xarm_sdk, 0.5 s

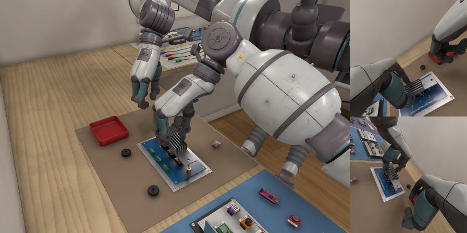R 581 -241 936, 0 0 -100, 93 37 0, 15, tips 24 34 134, 26 84 135, 9 54 92. L 639 -81 929, 0 1 -100, -98 22 0, 14, tips 22 -34 153, 25 -81 155, 9 -54 86. Camera 985 247 1322, -60 -56 -57, -69 72 2
right.set_servo_cartesian([581.2, -241.1, 936.3, 179.9, -0.2, 111.8])
right.set_gripper_position(106)
right.move_thumb(24.1, 33.8, 133.5)
right.move_index(25.9, 83.6, 135.4)
right.move_middle(8.9, 54.3, 92.5)
left.set_servo_cartesian([638.9, -80.7, 928.6, -179.9, 0.6, -102.8])
left.set_gripper_position(97)
left.move_thumb(21.6, -33.5, 152.9)
left.move_index(25.3, -81.2, 155.0)
left.move_middle(8.9, -53.9, 85.8)

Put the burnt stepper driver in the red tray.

right.set_servo_cartesian([601.9, -196.2, 932.3, 180.2, -0.4, 95.7])
right.set_gripper_position(70)
right.move_thumb(24.1, 36.9, 131.7)
right.move_index(26.3, 76.1, 133.5)
right.move_middle(8.9, 54.3, 91.0)
left.set_servo_cartesian([661.3, 26.1, 950.2, -180.3, 0.5, -112.9])
left.set_gripper_position(1)
left.move_thumb(24.5, -60.1, 144.9)
left.move_index(28.0, -54.7, 145.8)
left.move_middle(8.9, -54.1, 79.9)
